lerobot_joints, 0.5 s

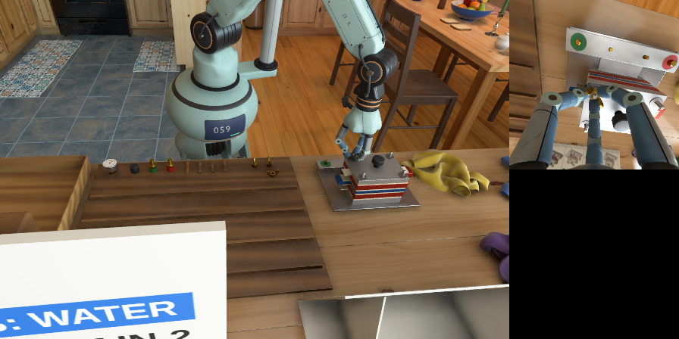R joints -28 31 100 -5 42 -25, 434 243 114, 0 1 -100, 55 83 0, 11, tips 0 -15 146, 14 6 147, -9 6 146. Torso joints 278. Base. Camera 1040 -329 681, -70 32 -63, 38 92 5
{"j1.pos": -28.3, "j2.pos": 30.9, "j3.pos": 100.4, "j4.pos": -5.1, "j5.pos": 41.9, "j6.pos": -24.6, "grip.pos": 8, "thumb_x.pos": 0.0, "thumb_y.pos": -14.6, "thumb_z.pos": 145.6, "index_x.pos": 13.5, "index_y.pos": 6.2, "index_z.pos": 146.7, "middle_x.pos": -9.1, "middle_y.pos": 5.9, "middle_z.pos": 146.4, "t1.pos": 278.5, "forward.pos": 0.0, "left.pos": 0.0, "turn_left.pos": 0.0}

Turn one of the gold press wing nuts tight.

{"j1.pos": -28.7, "j2.pos": 30.9, "j3.pos": 100.5, "j4.pos": -5.3, "j5.pos": 41.9, "j6.pos": 32.9, "grip.pos": 0, "thumb_x.pos": 0.0, "thumb_y.pos": -3.0, "thumb_z.pos": 139.8, "index_x.pos": -6.2, "index_y.pos": -0.4, "index_z.pos": 136.0, "middle_x.pos": 3.4, "middle_y.pos": -4.7, "middle_z.pos": 138.3, "t1.pos": 278.4, "forward.pos": 0.0, "left.pos": 0.1, "turn_left.pos": 0.0}
